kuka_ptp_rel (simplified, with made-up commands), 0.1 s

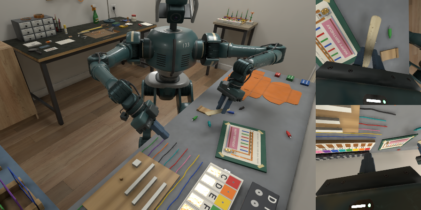R joints 95 25 -88 54 -54 64 -52, 652 -76 154, 20 69 -69, -96 28 0, 0. L joints 105 64 -99 121 101 -74 -8, 408 205 85, 12 -27 -95, -90 -44 1, 23. Torso joints 265. Base. Camera 1166 -132 635, -82 5 -57, 4 100 3

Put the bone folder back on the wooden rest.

L: PTP_REL {A1 -0.18, A2 -0.12, A3 0.46, A4 0.62, A5 0.95, A6 -0.90, A7 -3.31}
L: GRIP(0.0)
